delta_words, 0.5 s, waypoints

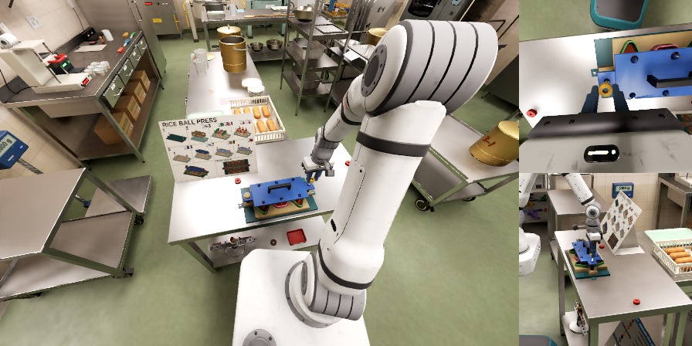R 226 607 453, 0 100 0, -98 0 -20, 25. Camera 735, 0 78 62, 100 0 0

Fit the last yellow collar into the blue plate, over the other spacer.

R left 4 up 1 tipaway 0 close 4
